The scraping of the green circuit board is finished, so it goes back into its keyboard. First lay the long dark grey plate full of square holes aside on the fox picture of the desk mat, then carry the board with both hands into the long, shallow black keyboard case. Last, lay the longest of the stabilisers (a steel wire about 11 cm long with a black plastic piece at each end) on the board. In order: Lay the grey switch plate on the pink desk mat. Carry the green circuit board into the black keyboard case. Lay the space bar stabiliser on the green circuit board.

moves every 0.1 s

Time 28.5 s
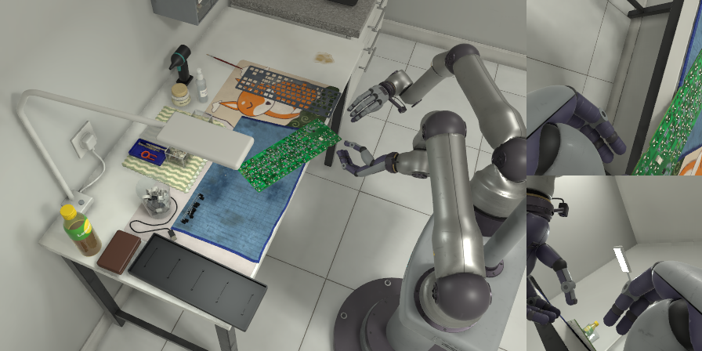C554 R580793523421540453486415449034t516526637i525576638m506576638r486578634 L567796492435495576541414529019t517465636i524431637m506429637r486428634

L487500524500497499500t500498500i500502500m500501500
L486500520500499500500t501493498i500505499m500503499
L487500517t499512503i501493502m500497501
L489500512
L492500509t499510503
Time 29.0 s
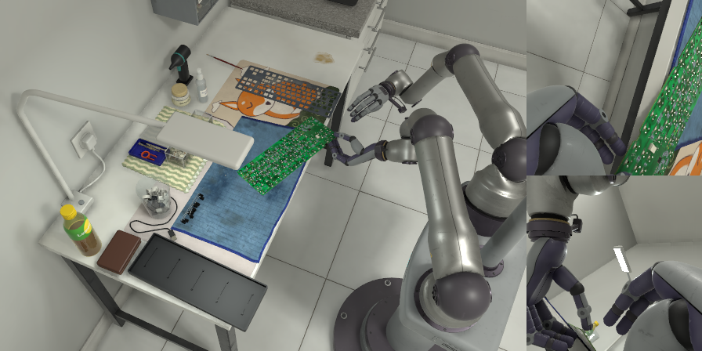C554 R580793523421540453486415449034t516526637i525576638m506576638r486578634 L561796502433495574540413530020t517466636i524430638m506430637r486428634

Lt500504501
Lt500501500
hold
hold
Lt500498500i500503500m500502500r500503500
Lt500496500i500505500m500504500r500505500
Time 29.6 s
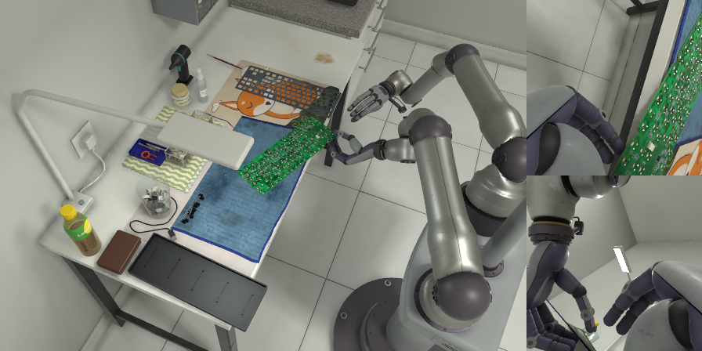C554 R580793523421540453486415449034t516526637i525576638m505576638r486578634 L560796502433495574540413530020t517467637i524431638m505431638r487430634

Li499505500m500504500r500505500
Lt500496500i499505500m500504500r500505500
Lt500497500i500504500m500504500r500505500
Lt500497500i500503500m500504500
Lt500496500
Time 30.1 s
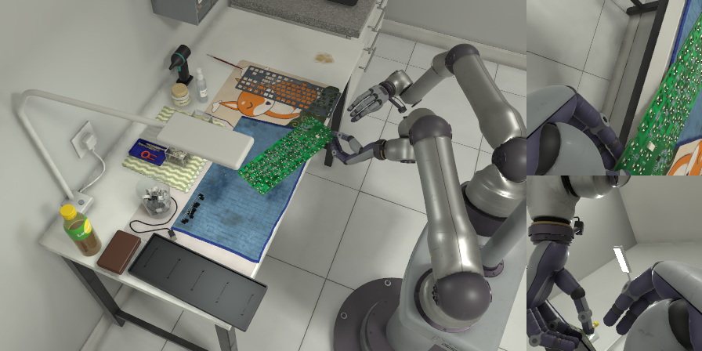C554 R580793523421540453486415449034t516526637i525576638m505576638r486578634 L560796502433495574540413530008t517462637i523437638m506437638r487437634

Lt500498500i500502500m500500499
Lt500494498i500505498m500502499
Lt501489496i499508497m500503499r501506500
Lt501489496i499508497
hold
hold
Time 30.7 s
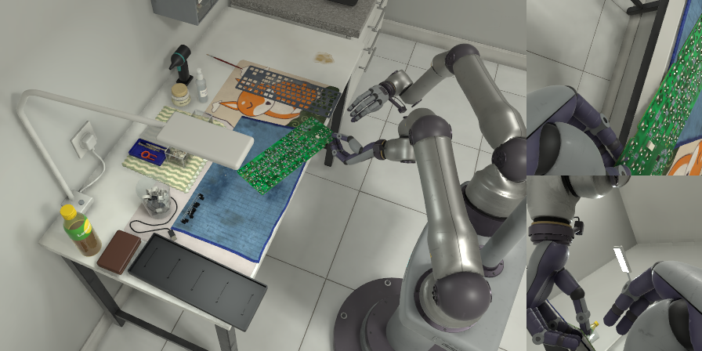C554 R580793523421540453486415449034t516526637i525576638m506576638r486578634 L560796502433495574540413530002t518458635i523439638m506440636r488443634

L500500496500502500500
L500500490500505500500t500492498m500501500
L501499480500510500500i499508498
L501499473500513500500
L500499468500514501500
